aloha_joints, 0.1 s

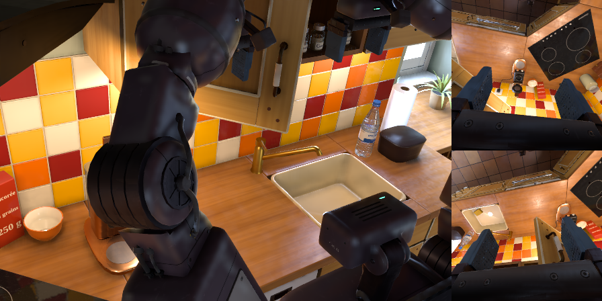R joints 166 59 -117 78 -26 115 -133, 356 -155 819, 0 0 -100, 0 100 0, 94. L joints 166 59 -118 78 -25 115 -133, 354 159 819, 0 0 -100, 0 100 0, 94. Torso joints 351. Camera -264 538 1154, 69 -47 -55, -51 -85 8
[2.903, 1.038, -2.058, 1.369, -0.444, 2.010, -2.322, 1.00, 2.892, 1.032, -2.043, 1.363, -0.447, 2.010, -2.315, 1.00, 0.351]

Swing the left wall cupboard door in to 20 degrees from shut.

[2.903, 1.038, -2.058, 1.369, -0.444, 2.010, -2.322, 0.57, 2.892, 1.032, -2.043, 1.363, -0.447, 2.010, -2.315, 1.00, 0.351]
